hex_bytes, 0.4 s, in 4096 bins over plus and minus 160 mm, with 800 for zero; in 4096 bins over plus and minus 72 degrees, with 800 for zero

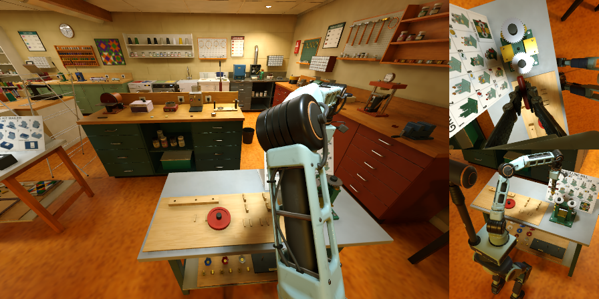R 342 388 508, -1 100 0, 7 0 -100, 13. Base. Camera 677, 0 54 84, 100 0 0

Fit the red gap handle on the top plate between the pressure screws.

C4D85581B800800800F36800800800
